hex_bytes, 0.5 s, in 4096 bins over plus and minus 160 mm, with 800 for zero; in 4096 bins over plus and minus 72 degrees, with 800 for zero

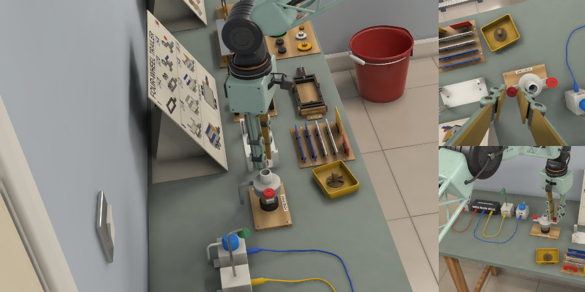R -49 1077 1293, 0 100 0, -28 0 -96, 29. Camera 1196, -9 62 78, 99 14 0

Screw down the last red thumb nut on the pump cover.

80280180B801803310D52
